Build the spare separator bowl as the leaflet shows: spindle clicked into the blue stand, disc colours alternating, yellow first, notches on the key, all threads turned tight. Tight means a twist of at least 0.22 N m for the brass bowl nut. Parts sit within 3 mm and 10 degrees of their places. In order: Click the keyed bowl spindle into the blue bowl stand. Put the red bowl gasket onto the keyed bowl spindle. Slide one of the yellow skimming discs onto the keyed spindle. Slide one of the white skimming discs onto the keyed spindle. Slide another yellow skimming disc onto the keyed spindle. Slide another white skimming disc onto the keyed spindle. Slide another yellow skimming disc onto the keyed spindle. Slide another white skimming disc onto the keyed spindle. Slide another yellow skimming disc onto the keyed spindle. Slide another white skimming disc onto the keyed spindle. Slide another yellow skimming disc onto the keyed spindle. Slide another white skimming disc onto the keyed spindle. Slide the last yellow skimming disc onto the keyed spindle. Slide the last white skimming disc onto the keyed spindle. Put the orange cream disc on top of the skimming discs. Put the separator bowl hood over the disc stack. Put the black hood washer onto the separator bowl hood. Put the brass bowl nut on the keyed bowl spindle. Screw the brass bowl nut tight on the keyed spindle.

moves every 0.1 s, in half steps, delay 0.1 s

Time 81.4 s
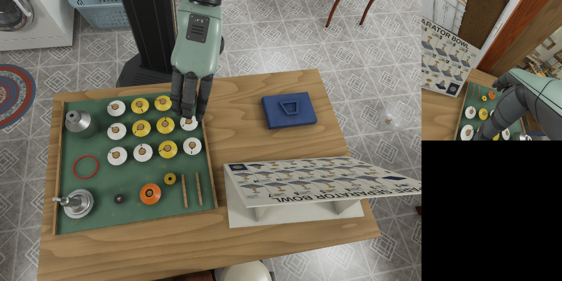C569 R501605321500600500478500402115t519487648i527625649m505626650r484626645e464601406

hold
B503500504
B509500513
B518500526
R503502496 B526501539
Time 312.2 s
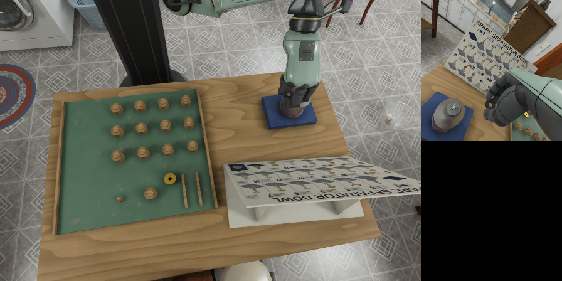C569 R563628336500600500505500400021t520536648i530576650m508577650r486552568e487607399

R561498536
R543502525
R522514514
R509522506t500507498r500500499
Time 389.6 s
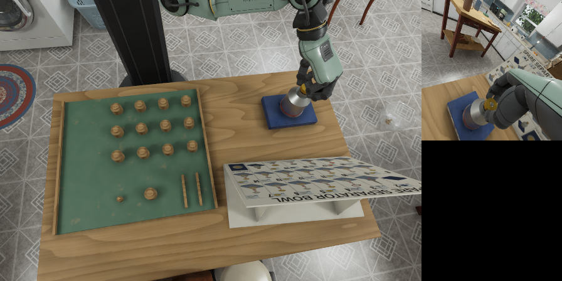C569 R578635345501600500560500420025t516534647i531577649m508579649r487551567e483609401

hold
Rt510523493
hold
hold
R498500498500512500500t511523493i497491497
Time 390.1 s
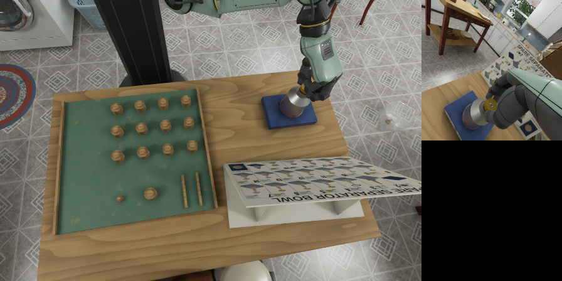C569 R578635345500600500552500415025t516533648i531576649m508579649r487551567e485608401

R498500498500522500500
R498500498500518500500
hold
hold
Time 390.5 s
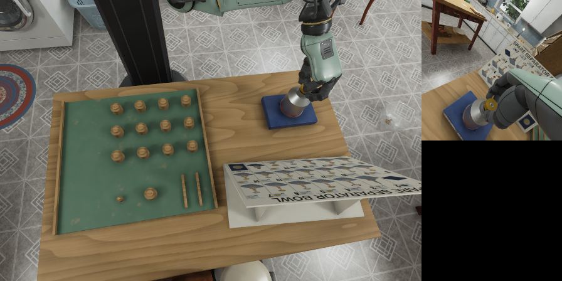C569 R578635345500600500543500410026t517533648i531576649m508579649r487551567e486608402

R498500498500488500500
R498500500500476500500t511523493m500489496
R498498500500482500500
R500496498
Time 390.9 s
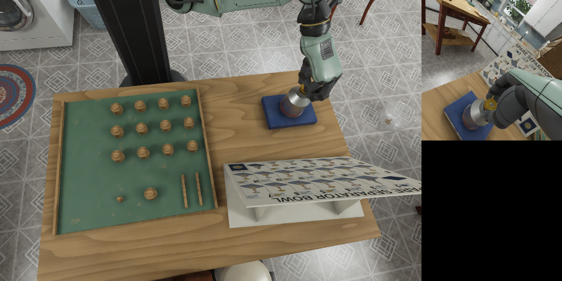C569 R578635345500600500551500414026t519533648i531577649m507579649r487551567e485609402

hold
R500494500
R500492500
hold
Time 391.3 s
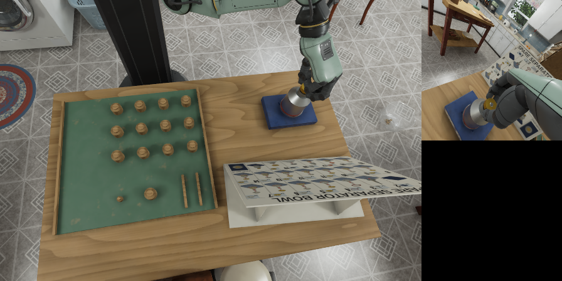C569 R578635345500600500554500416026t521533648i531577649m508579649r487551567e485609401

hold
R500494500500502500500t503512497i499495498m500495498
Rt499500500i500499500m500499500
Rt500499500i500501500m500501500
R500496500
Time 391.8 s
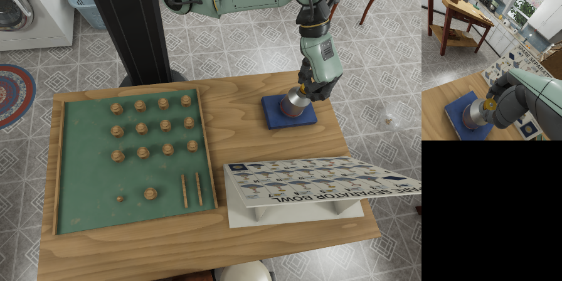C569 R578635345500600500553500415028t520531648i531578650m508580649r487551567e485609401

Rt501500500i500501500m500501500
Ri500501500m500501500
R500504500t501496500i500506500m500505500r500500501
R500500500t500492500i500510500m500511500r500498506
R498478502t500488500i500513500m500512500
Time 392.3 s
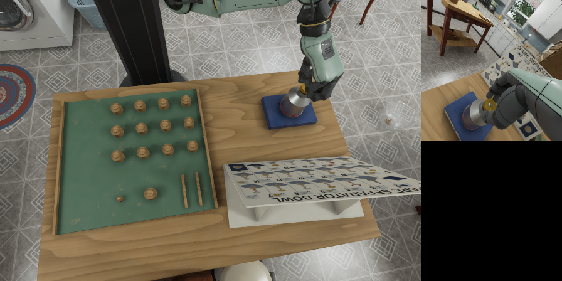C569 R578635345500600500553500415031t520530648i531579650m508581649r487551567e485608401

R493456503t499488500i500512500m500512500r500499506
R479452505t499489500i500512500m500510500r500499507
R460458508r500499506
R437458512t500496500
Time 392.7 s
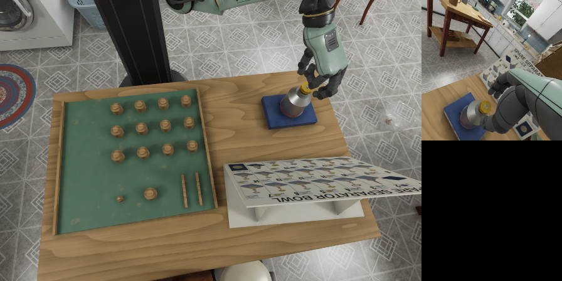C569 R576627345500600500553500415061t520516648i531596650m508597649r487549575e486608401

R423456514r500500502
R419456515
R425458514
R440468511
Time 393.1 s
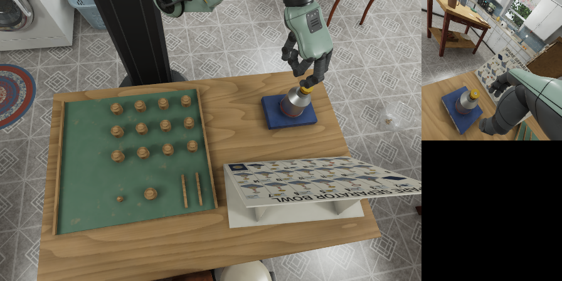C569 R561618348501600500553499415069t520512648i531600650m508600649r487548579e479613402

R458478507
R477490504
hold
R500500500
